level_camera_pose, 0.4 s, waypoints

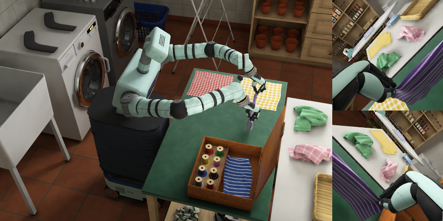R 362 1376 1347, 0 100 0, 95 0 -31, 0, tips 12 30 104, 17 38 104, 3 36 104. L 425 1376 1545, -1 100 0, -96 -1 30, 0, tips 11 -32 103, 19 -41 105, 4 -47 104. Base. Camera 1550, -4 69 72, 100 5 0
R591844587500600500595500469000t500500500i500500500m500500500 L606844636499600500404499530000t500500500i500500500m500500500 B500500500

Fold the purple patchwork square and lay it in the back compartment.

Rt503515495i499490496m501496498 Lt504486495i497512494m499501500
